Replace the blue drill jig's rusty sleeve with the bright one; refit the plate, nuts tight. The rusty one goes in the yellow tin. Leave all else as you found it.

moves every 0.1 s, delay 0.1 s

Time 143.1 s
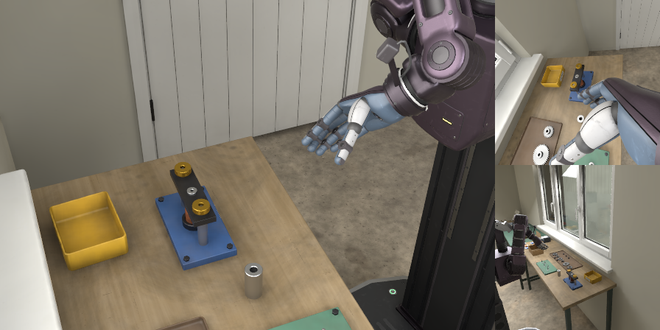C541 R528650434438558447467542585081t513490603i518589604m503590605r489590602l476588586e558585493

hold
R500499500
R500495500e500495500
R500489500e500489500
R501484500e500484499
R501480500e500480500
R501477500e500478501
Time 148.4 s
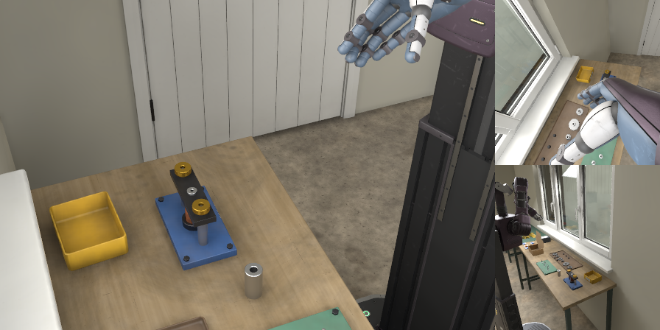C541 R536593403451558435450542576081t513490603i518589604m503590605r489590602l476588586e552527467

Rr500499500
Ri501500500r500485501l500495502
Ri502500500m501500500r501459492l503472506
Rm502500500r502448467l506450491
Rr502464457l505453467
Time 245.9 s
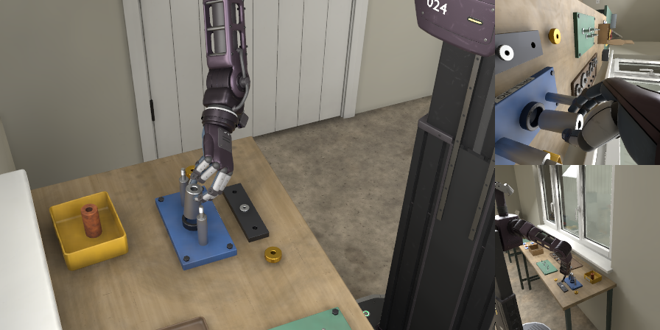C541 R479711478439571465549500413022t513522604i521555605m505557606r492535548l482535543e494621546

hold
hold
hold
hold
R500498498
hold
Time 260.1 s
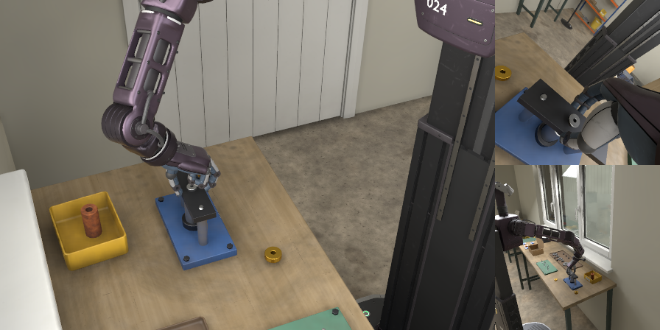C541 R477708477500600500593500538034t513517604i521563606m506563605r492536547l482535542e483618504

R500498500
R500500500
R502501499
R502502499
R501503500
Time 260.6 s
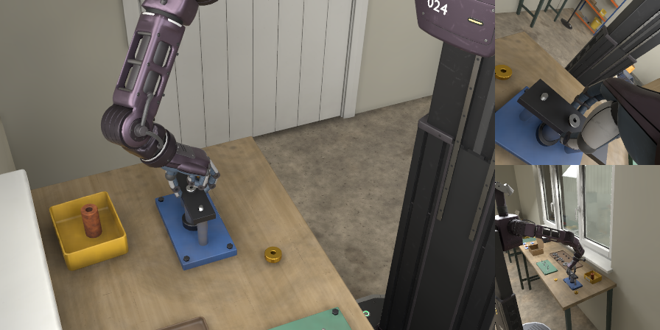C541 R477709476500600500593500537034t513517604i521563606m506563605r492536547l482535542e483619503

R501502500
R502501499
hold
R501499500
hold
hold
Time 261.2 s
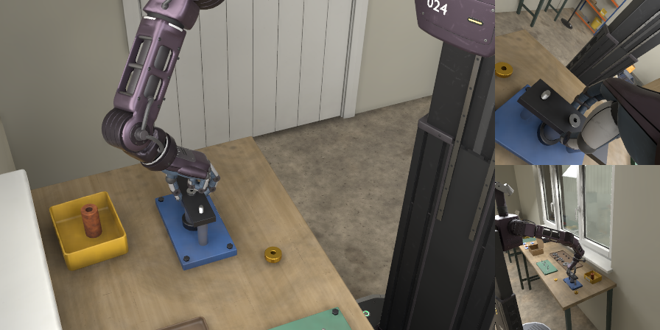C541 R477710476500600500593500538034t513517604i521563606m506563605r492536547l482535542e483620502

R501500500t502528491i498485496m498486495
R501499500t500510498i499495499m499495499
Rt500499500i500501500m500501500
R501496500t500497500i500503500m501503500
R501487502500499500500t501496500i500505500m501505500
R501478506500496500500t500492500i500507500m500508500r500500503l500500502
R500478521500484500500t500495500i499503500m499504500r500499503l500499503e492475513
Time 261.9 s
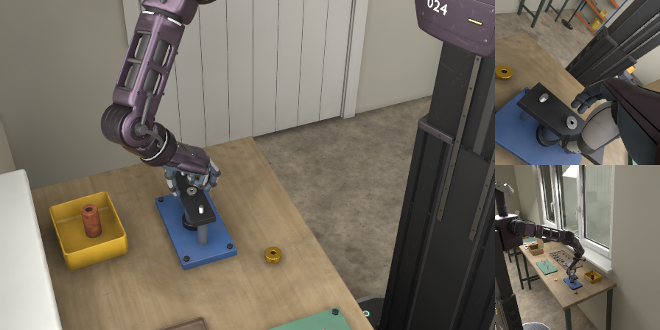C541 R476705477500600500592500540045t513511605i521569606m506569605r492536548l482535543e482617505

R499484536500470500500t499498500i499500500m499499500r500498506l500498505e493475515
R498491547501457500500t500501500r500499503l500499502
R497498552501450500500r500500503l500500501
R497504551500447500500t500501500i500499500r500500502l500500501
R498511547500448500500
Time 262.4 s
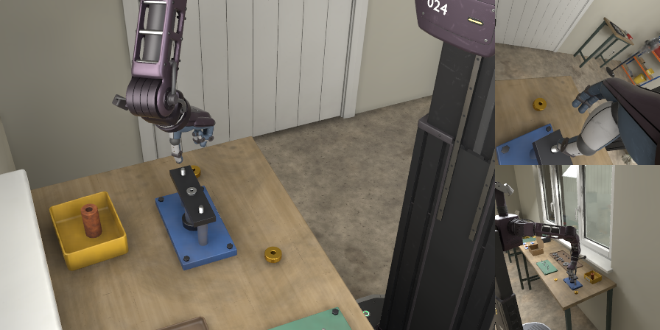C541 R475701498500600500548500588047t513509605i520569606m505569605r492534553l482533547e480607514

R499526536500455500500r500500502e505511518
R500537526501465500500l501500501e507525510
R501528514501480501500r500500501l501500501e506521506
R501511504500492501500l500500501
Rl500500501
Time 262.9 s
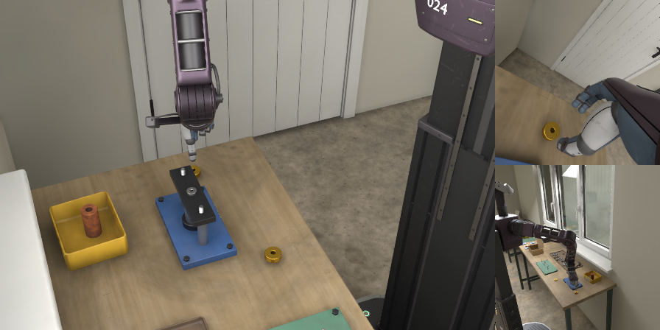C541 R474714513500600500487500599046t513510605i520569606m505568605r492534555l482533549e482613522

Rl500500501
hold
hold
R500499500
hold
R500499500
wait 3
R501521499e505520495
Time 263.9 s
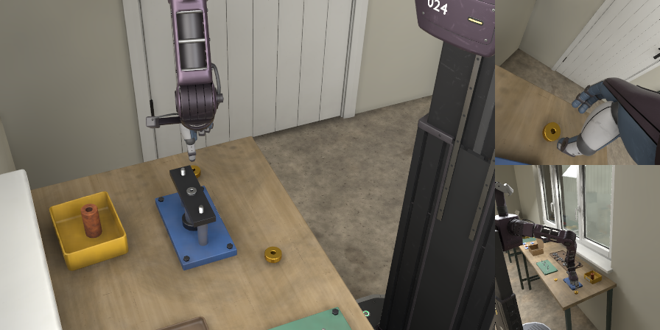C541 R474714513500600500488500599046t513510605i520569606m505568605r492534555l482533550e482613522

R500541499e510536488
R501541500e512536490
R501526499
R502512500
hold
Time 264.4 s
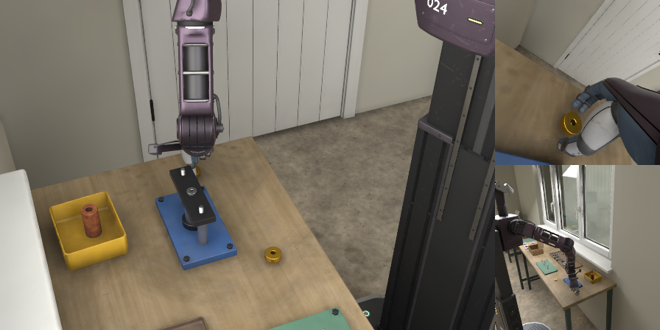C541 R473729513500600500488500599046t513510605i520569606m505568605r492534555l482533550e486626518

hold
hold
Rt500506500i500494500m500494500
Rt500512500i500488500m500488500
Rt500512500i500488500m500488500
Rt500511500i500491500
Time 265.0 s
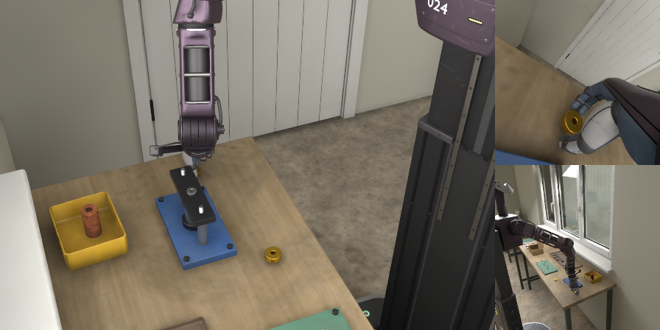C541 R474729513500600500488500599030t513517605i520560606m505560606r492534555l482533550e487627518

Rt500501500i500496500m500494500
Rt501508498i499495498m500495498r500500499
Rt502519494i498490497m499491496r500500497l500500498
Rt503528489i498487495m499489494l501500498
R501497499t502526490
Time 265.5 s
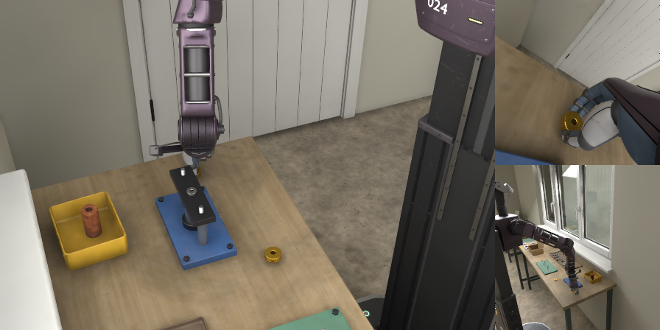C541 R474729513500600500488500599022t513521604i520556605m505555605r492534553l482533548e487627518

R500487499500498500500t502527490i498485495m500487495r500500498l501501498
R500475498500494500500t502526491r500500498l500500498
R501462496500486500500r500500498l500500498
R501453494500479500500
R501450492500475500500r500500498l500500498
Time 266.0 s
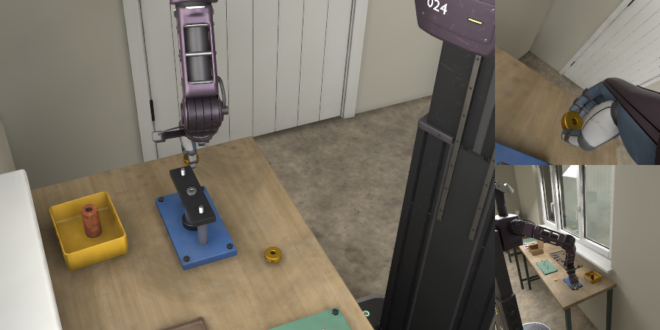C541 R473715511500600500469500595022t513521604i520556605m505555605r492534550l482533545e484616525

R500453488500472500500
R499464478501466500500
R498476466501458500500t501527490r500501498l500501499e497486499
R498488456500454500500e495492488
R497497454500456501500e495498483
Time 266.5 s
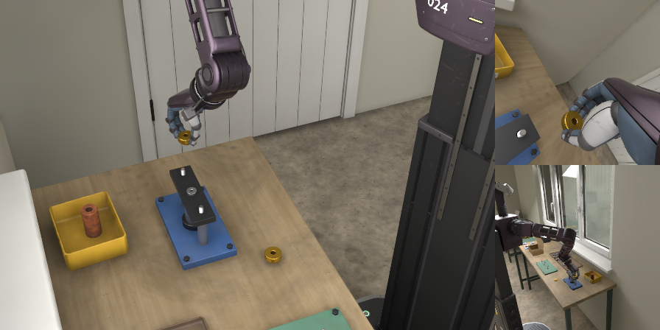C541 R473698500500600500422500562022t513521604i520556605m505555605r492535548l482534544e483606530

R498506468500470501500
R500511484500486500500r499501499l500501499
R501508496500496500500
R501503499
R501500500499500500500
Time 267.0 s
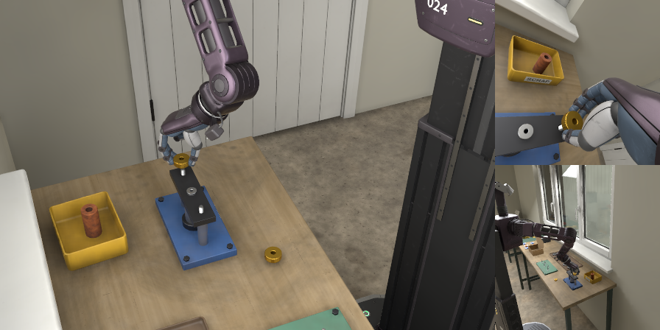C541 R472702489500600500404499529022t512521604i520556605m505556605r491536547l482535542e481607524

hold
hold
R501501499
R502502499
R501503498
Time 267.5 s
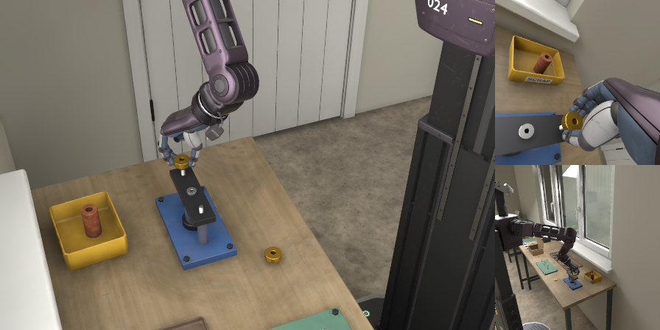C541 R472702489500600500404500529022t512521604i520556605m505556605r491536547l482535542e481608524

R501502498
R502501499
R503500500
R502500501
R500500502
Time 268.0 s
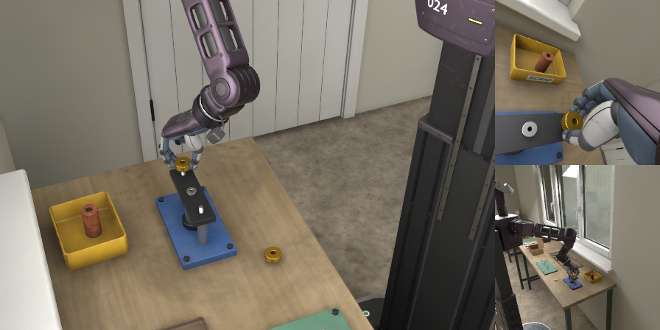C541 R472703488500600500404500529022t512521604i520556605m505556605r491536547l482535542e481609523

R499500501
R499500499
R501501498
R502502499
hold
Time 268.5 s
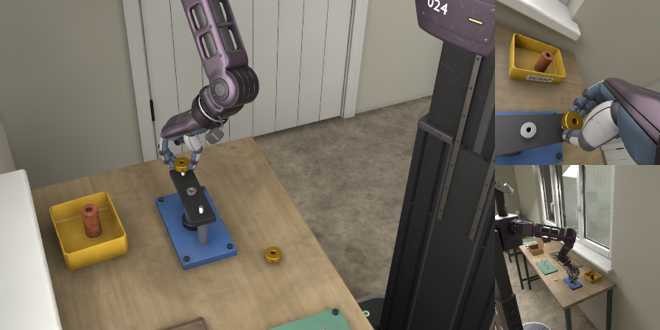C541 R472704489500600500404500529022t512521604i520556605m505556605r491536547l482535542e481609523

hold
hold
R501501499
R501503499500504500500
R501502500500523500500
R500501500500544500500
